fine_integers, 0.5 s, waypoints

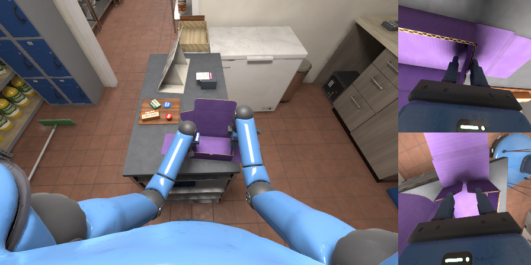R 554 -126 87, 0 1 -100, -100 -1 0, 51. L 547 96 41, 25 0 -97, -1 100 0, 30. Base. Camera 97 8 837, 55 6 -83, 10 -99 0
55389,-12631,8730,-22320,22019,100,5119,54744,9634,4064,-193,28857,10,3000,0,0,0

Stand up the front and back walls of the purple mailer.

55310,-12649,7807,-22346,22067,223,5227,55316,9583,2204,-188,28834,-6,0,0,4,2
